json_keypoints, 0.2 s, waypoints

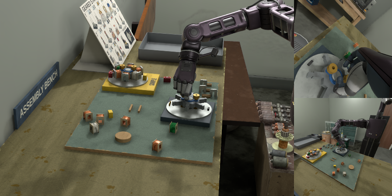R 414 -268 71, 0 0 -100, 2 100 0, 15, tips 14 20 90, 14 59 91, 5 37 61, -8 34 53, -18 33 48. Base. Camera 245 1136 734, 19 -88 -43, -97 -22 3
{"arm": {"points": [414.4, -268.1, 191.2, 414.1, -285.6, 71.2, 414.8, -250.3, 71.2], "thumb": [14.4, 19.9, 90.2], "index": [14.3, 58.7, 91.4], "middle": [5.4, 36.9, 60.9], "ring": [-8.2, 33.6, 52.5], "little": [-17.9, 32.8, 48.4]}, "base": [0.0, 0.0, 0.000]}

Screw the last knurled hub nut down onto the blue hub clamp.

{"arm": {"points": [431.7, -290.7, 190.9, 431.7, -308.2, 70.9, 432.4, -272.8, 70.9], "thumb": [14.4, 20.0, 90.1], "index": [14.6, 58.9, 91.8], "middle": [5.4, 36.2, 62.3], "ring": [-8.2, 33.7, 53.6], "little": [-17.7, 32.9, 49.1]}, "base": [-0.1, 0.1, 0.000]}
